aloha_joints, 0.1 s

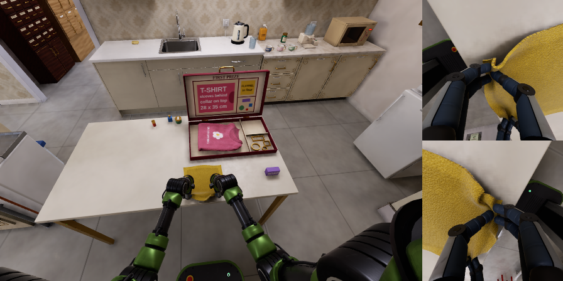R joints -17 -1 90 8 -50 168, 506 -81 33, 0 0 -100, -90 -44 0, 0, tips 0 -6 144, 12 9 146, -12 9 146. L joints -17 0 89 7 -49 169, 511 77 34, 0 0 -100, 90 -43 1, 0, tips 0 5 145, 12 -10 146, -12 -8 147. Torso joints 734. Base. Head -6 49. Camera 111 -8 937, 65 -7 -75, -10 -100 0
[-0.300, 0.004, 1.553, 0.123, -0.860, 2.951, 0.00, 0.000, 0.005, 0.145, 0.012, -0.010, 0.146, -0.012, -0.008, 0.147, -0.296, -0.010, 1.565, 0.134, -0.864, 2.926, 0.00, 0.000, -0.006, 0.144, 0.012, 0.009, 0.146, -0.012, 0.009, 0.146, 0.734, 0.000, 0.000, 0.000, -0.099, 0.851]

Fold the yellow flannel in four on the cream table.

[-0.309, -0.031, 1.600, 0.114, -0.873, 2.965, 0.00, 0.000, -0.023, 0.126, 0.012, 0.013, 0.135, -0.012, 0.015, 0.134, -0.308, -0.046, 1.614, 0.123, -0.877, 2.944, 0.00, 0.000, 0.020, 0.128, 0.012, -0.012, 0.135, -0.012, -0.010, 0.136, 0.734, 0.000, 0.000, 0.000, -0.098, 0.851]
